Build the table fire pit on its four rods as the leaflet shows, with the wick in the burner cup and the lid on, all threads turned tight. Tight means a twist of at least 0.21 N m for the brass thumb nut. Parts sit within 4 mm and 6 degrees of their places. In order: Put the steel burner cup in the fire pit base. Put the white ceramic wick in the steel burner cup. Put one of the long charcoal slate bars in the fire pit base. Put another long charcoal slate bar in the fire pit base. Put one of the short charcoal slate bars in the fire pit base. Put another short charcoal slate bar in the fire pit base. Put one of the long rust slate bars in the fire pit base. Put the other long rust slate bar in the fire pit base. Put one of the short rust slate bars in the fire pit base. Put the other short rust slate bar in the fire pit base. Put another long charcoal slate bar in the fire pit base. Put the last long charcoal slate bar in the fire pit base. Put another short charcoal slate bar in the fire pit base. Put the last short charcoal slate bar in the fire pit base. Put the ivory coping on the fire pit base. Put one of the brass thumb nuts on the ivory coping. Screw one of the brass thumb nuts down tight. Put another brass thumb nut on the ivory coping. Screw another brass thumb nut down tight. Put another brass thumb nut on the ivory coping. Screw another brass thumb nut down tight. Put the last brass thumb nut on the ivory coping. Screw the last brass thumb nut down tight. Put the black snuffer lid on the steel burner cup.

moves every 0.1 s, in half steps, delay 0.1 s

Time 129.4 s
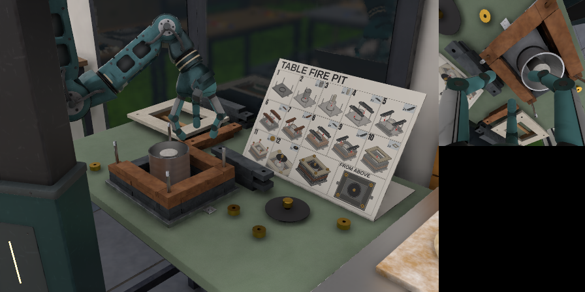C526 R490612508499600501408499538066t500459653i536521652m464521652e421583484

R529498608504460501500
R531500608504464501500
R529500608504466501500
R526502609504468499500
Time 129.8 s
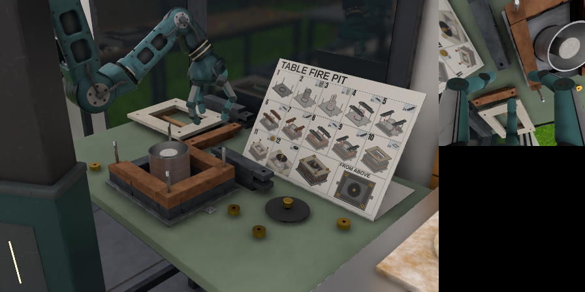C526 R496611530498600502401498511066t500459653i536521652m464521652e431582492

R522506610502472499500
R519510609502474499500
R514518606504474501500
R508526600504476501500
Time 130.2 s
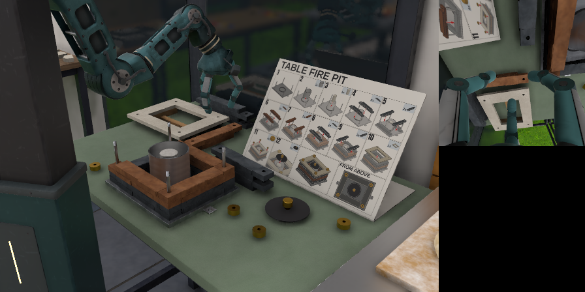C526 R500613553497600502401497490066t500459653i536521652m464521652e440578504

R505536574502484499500
R501540548502490499500
R500528521
hold
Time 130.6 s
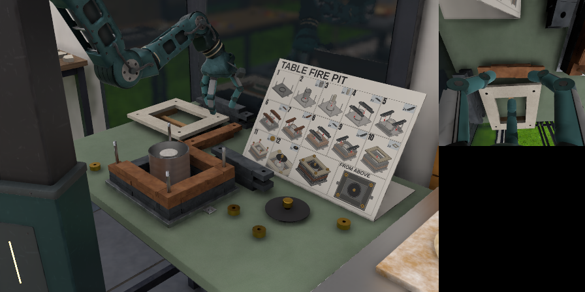C526 R501620567496600503402497479066t500459653i536521652m464521652e444575512

R499502498
hold
R499504498502500499500
R500524500502500501500
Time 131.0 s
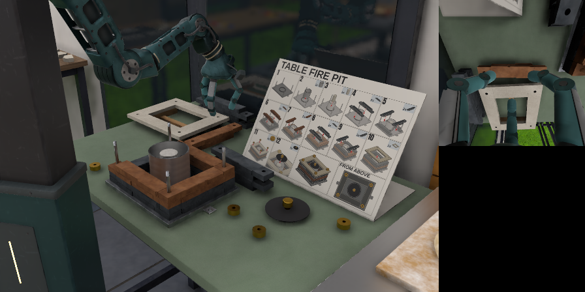C526 R501621567496600503402497479066t500459653i536521652m464521652e444575512

R499548498505500503500
R498564499506500505500
R498566499507500504500
R498562499
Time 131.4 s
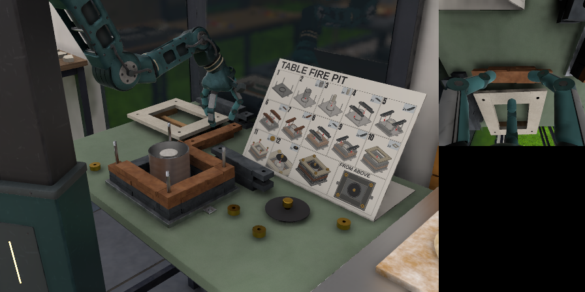C526 R501631567494600507402496479066t500459653i536521652m464521652e443576510

R499554498
R500548500
R501544502t500503500i498499500m502499500
R499536502t500509500i493496500m507496500
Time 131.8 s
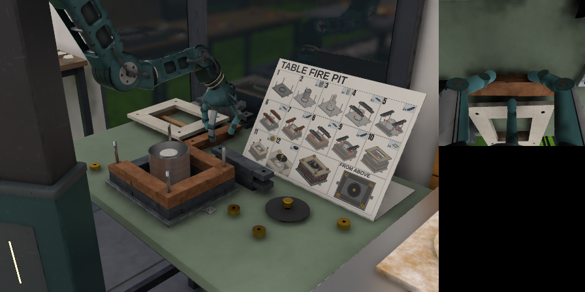C526 R500642567493599508402495479066t500459653i536521652m464521652e443576510

R499528502t500512500i490494500m510494500
R497516503t500512500i490494500m499500500
R497506503t500506500i496498500
R499500502t500504500i496498500
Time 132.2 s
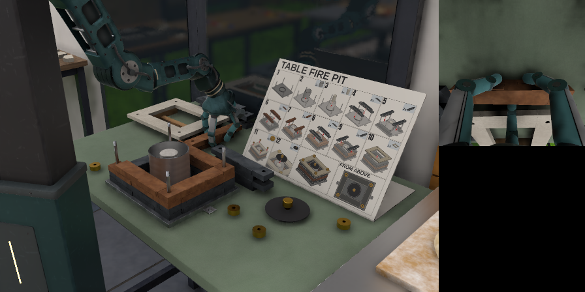C526 R500647568494599508402495479047t500472653i526515652m467519653e444575511

R497498505t500503499i497498499m505497499
R495498506t500508497i491495497m512493497
R495500506t500513495i485492494m518490495
Rt500514495i485491493m518490494
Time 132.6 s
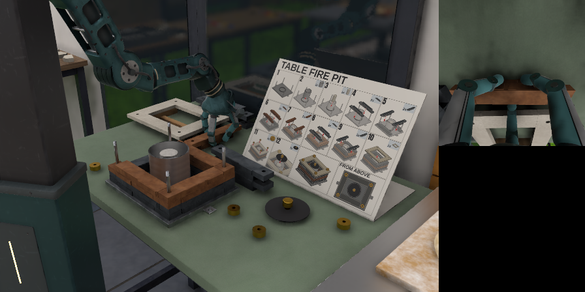C526 R500647568494599508402495479042t500474652i523513652m469518652e444575511

Rm518489493
Rm518490494
hold
R499494502t500508497i491495496m516491495
R498476501t500509496i489494495m518490494
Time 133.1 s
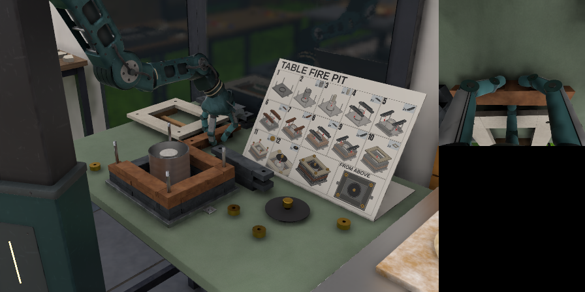C526 R500647568494599508402495479037t500478651i520511650m469518652e444575511

R498450501t500510496m519489493
R496416501
R492390500500504500500t500509496i490494495
R485378500500508500500
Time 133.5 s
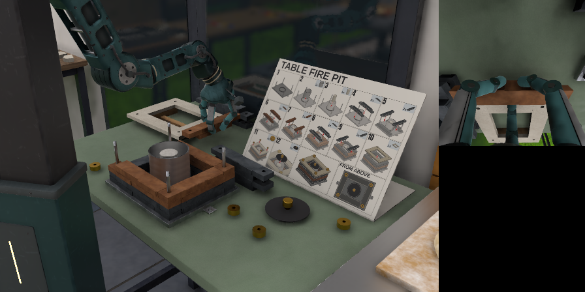C526 R499635569494599508402496479036t500479651i518510650m468519653e442576510

R476382503500512500500
R460402507500518500500
R450424508500524500500
R450452506500524500500
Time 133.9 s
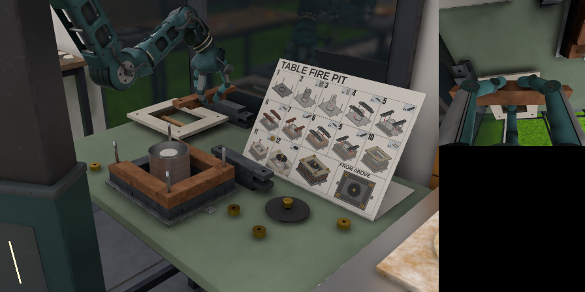C526 R493614570496599509401496489036t500479651i518510650m468519653e441576511

R457476504500520500500
R475492501501512502500
R492496500
hold
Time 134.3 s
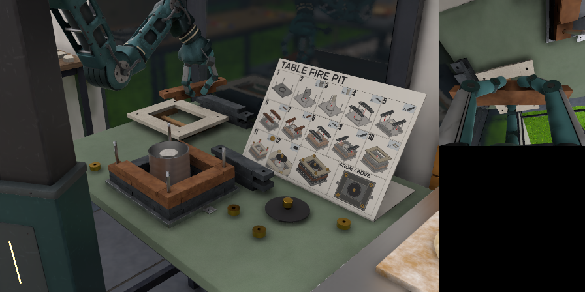C526 R485610571497599510400497501036t500479651i518510650m468519653e438576513

hold
B499500501
B493500504
B481500511
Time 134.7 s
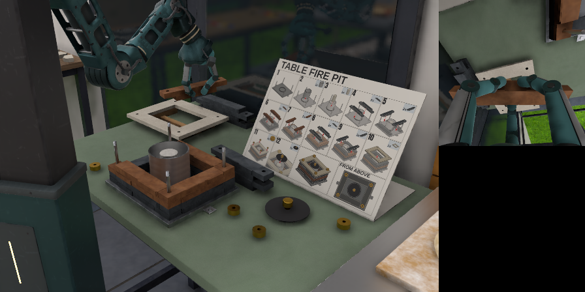C526 R486610571496599510400496501036t500479651i518510650m468519653e438576513

B467499519
B455499528
B445498533
R496492491 B438498536
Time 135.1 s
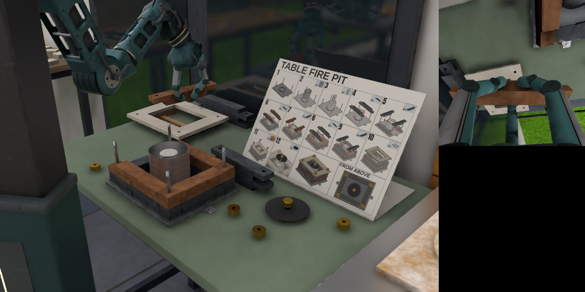C526 R477610561496599509400496496036t500479651i518510650m468519653e433576502

B435497538
B435498537
B438498534
B444498530
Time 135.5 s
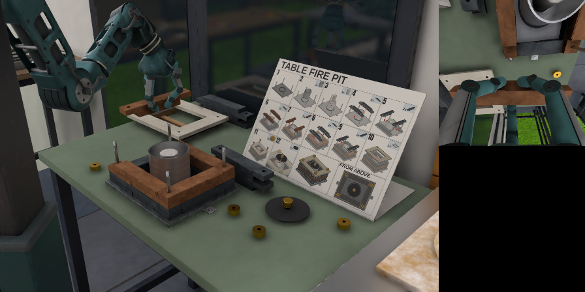C526 R461610539495599509401496485036t500479651i518510650m468519653e424576478

B453498527
B464499520
B477499511
R502500506
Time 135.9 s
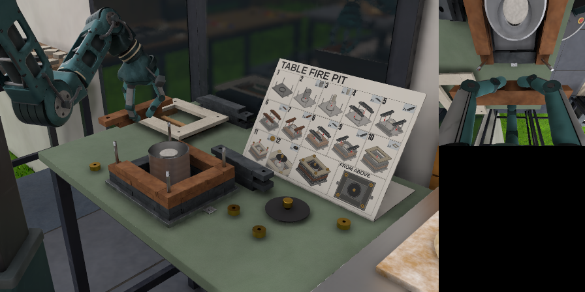C526 R451609524494599509403496478036t500479651i518510650m468519653e419576459

R502502508
hold
hold
hold
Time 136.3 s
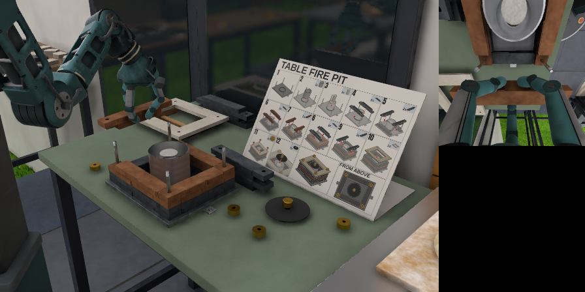C526 R451610525494599508403496478036t500479651i518510650m468519653e419576456

hold
hold
hold
hold
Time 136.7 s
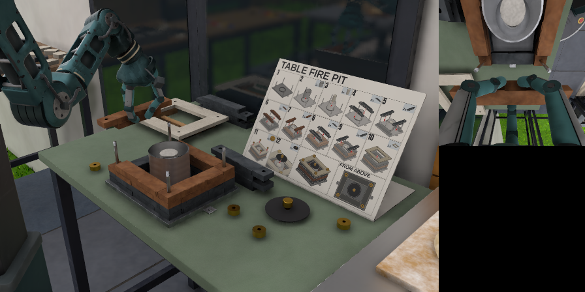C526 R451610524494599509403496478036t500479651i518510650m468519653e419576457

R510508492498500502500
R517518479496498502500
R519522475496498502500
R515520481498498502500
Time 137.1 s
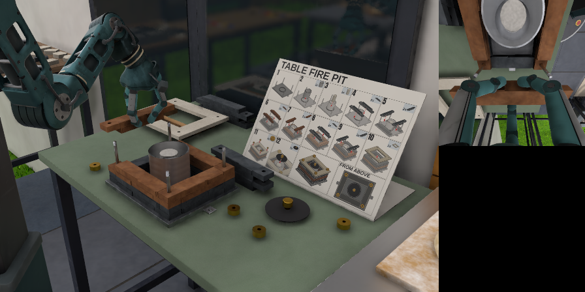C526 R453612522493600507403495477036t500479651i518510650m468519653e419576455

R509522488
R506522494
R502514498
hold
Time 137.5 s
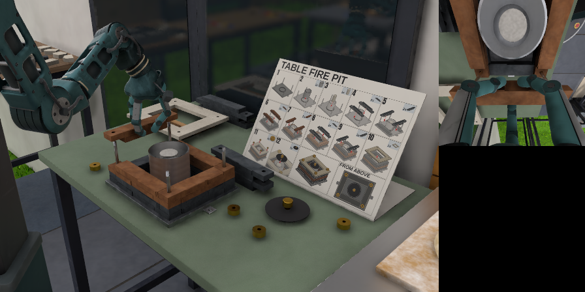C526 R456618519492600506403494476036t500479651i518510650m468519653e420577453

hold
hold
hold
R498496500500500502500
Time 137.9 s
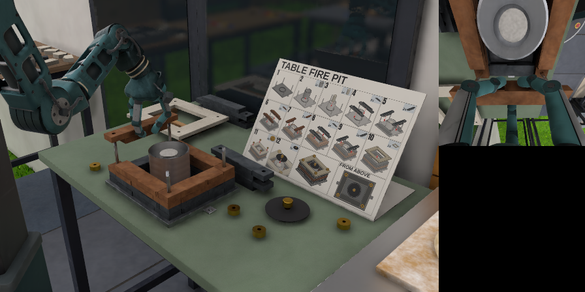C526 R455618519492600506403494476036t500479651i518510650m468519653e420577453

hold
R500502500
R500508498
R500512498
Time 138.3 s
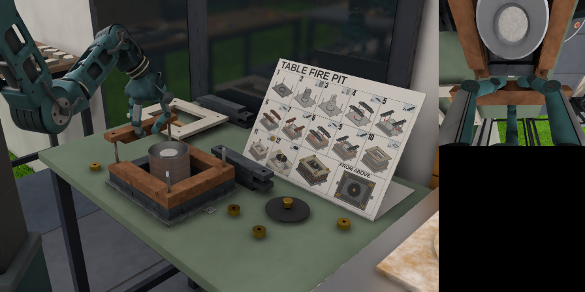C526 R455619519492599506403493476036t500479651i518510650m468519653e420577453

R500512498
hold
R500502498
R500498500
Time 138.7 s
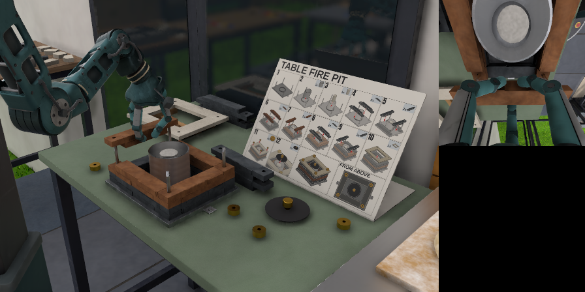C526 R455621519492599506403493476036t500479651i518510650m468519653e419578452

hold
hold
R500500498
R500506498
R500510498
